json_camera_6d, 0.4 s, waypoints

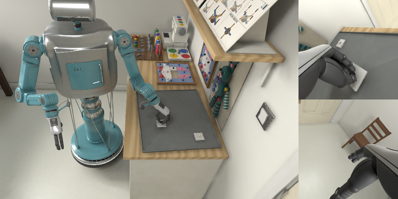R -477 211 1127, -6 74 67, 30 65 -69, 96, tips 15 -12 123, 21 106 124, 4 106 125. L 73 130 1243, -6 74 67, -96 -24 17, 7, tips 15 -34 124, 24 -56 125, 7 -57 125. Base. Camera 986, 6 -74 -67
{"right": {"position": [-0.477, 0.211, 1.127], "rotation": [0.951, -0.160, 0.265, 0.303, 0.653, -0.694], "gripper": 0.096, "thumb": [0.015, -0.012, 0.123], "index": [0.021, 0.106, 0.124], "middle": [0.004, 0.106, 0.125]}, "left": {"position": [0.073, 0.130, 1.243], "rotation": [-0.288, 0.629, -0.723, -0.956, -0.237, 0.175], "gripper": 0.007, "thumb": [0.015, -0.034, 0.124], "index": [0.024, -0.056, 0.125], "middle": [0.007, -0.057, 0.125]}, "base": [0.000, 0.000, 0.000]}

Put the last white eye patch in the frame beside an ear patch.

{"right": {"position": [-0.477, 0.211, 1.126], "rotation": [0.951, -0.160, 0.265, 0.303, 0.653, -0.694], "gripper": 0.096, "thumb": [0.015, -0.012, 0.123], "index": [0.021, 0.106, 0.124], "middle": [0.004, 0.106, 0.125]}, "left": {"position": [0.113, 0.023, 1.351], "rotation": [-0.305, 0.622, -0.722, -0.950, -0.248, 0.188], "gripper": 0.000, "thumb": [0.015, -0.039, 0.123], "index": [0.024, -0.054, 0.125], "middle": [0.006, -0.055, 0.124]}, "base": [0.000, 0.000, 0.000]}
